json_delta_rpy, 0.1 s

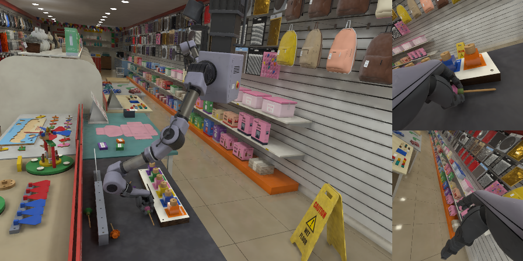R 540 -747 610, -6 -20 -98, 15 -97 19, 96, tips 15 -12 123, 26 105 124, 5 106 125, -16 106 122, -40 102 103. L 125 510 23, -34 -5 -94, 40 90 -19, 3, tips 15 -34 124, 22 -59 126, 5 -44 68, -11 -40 60, -27 -38 55. Base. Camera -437 1419 745, 35 -89 -28, -92 -39 8

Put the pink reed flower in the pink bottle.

{"left": {"position": {"x": -0.4, "y": 0.4, "z": 5.9}, "rotation": {"roll": 1.3, "pitch": 0.6, "yaw": 0.2}, "grip": 0.00}}
